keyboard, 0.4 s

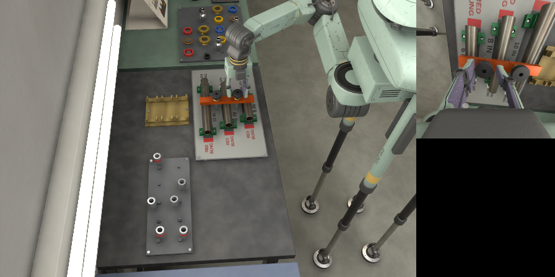R 98 1066 1010, 2 100 -1, -98 1 -17, 44. Base. Camera 1165, -1 80 60, 100 1 0

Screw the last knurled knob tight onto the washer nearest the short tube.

> q44
